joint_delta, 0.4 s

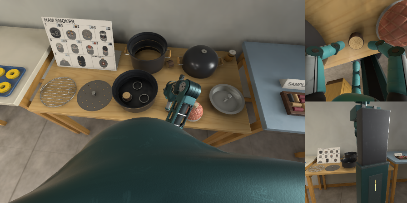R joints 37 9 116 34 -99 134, 405 -169 94, 0 0 -100, -93 -38 0, 59, tips 0 -38 153, 33 19 152, -33 19 153. Torso joints 642. Base. Camera 92 -11 776, 44 -8 -89, -17 -99 0

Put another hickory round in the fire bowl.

R498471426492582446501t500500500i500500500m500500500
